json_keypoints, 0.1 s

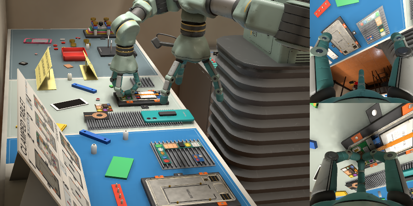R 485 -209 20, 0 1 -100, -52 86 1, 7, tips 0 -12 132, 10 6 132, -10 6 132. L 409 262 221, 0 0 -100, 0 -100 0, 142, tips 0 82 147, 71 -41 147, -71 -41 147. Base. Camera 786 1410 696, -23 -89 -39, -97 22 6
{"right": {"points": [484.8, -210.4, 140.2, 491.9, -220.9, 20.1, 478.1, -197.8, 20.3], "thumb": [0.0, -11.5, 132.0], "index": [9.7, 5.7, 132.1], "middle": [-10.0, 5.6, 132.1]}, "left": {"points": [409.0, 262.0, 341.2, 408.8, 181.0, 221.2, 408.8, 343.1, 221.3], "thumb": [0.0, 82.0, 146.6], "index": [71.1, -41.1, 146.5], "middle": [-71.1, -41.1, 146.5]}, "base": [0.0, 0.0, 0.000]}

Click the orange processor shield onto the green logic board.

{"right": {"points": [483.0, -211.1, 131.1, 490.0, -222.6, 11.1, 475.5, -198.5, 11.2], "thumb": [0.0, -12.3, 132.5], "index": [9.9, 5.8, 132.5], "middle": [-10.2, 5.7, 132.3]}, "left": {"points": [409.1, 262.2, 341.1, 408.9, 181.1, 221.1, 408.9, 343.2, 221.1]}, "base": [-0.1, 0.0, 0.000]}
